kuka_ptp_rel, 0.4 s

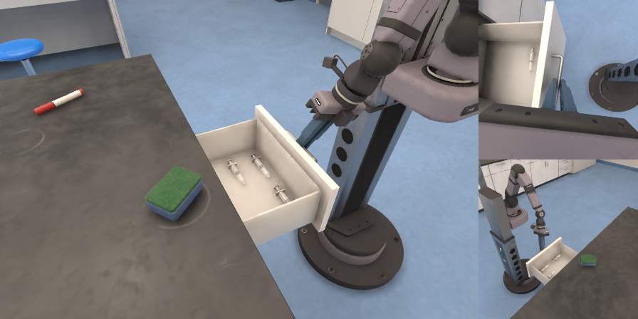R joints 85 22 131 -63 21 -25, 4 -389 111, -30 -30 -91, -1 95 -31, 10. Torso joints 686. Camera 449 -766 583, -67 29 -68, 41 91 -2

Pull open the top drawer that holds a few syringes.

PTP_REL {A1 0.03, A2 -0.68, A3 0.83, A4 1.59, A5 -0.01, A6 -1.52}
GRIP(0.0)
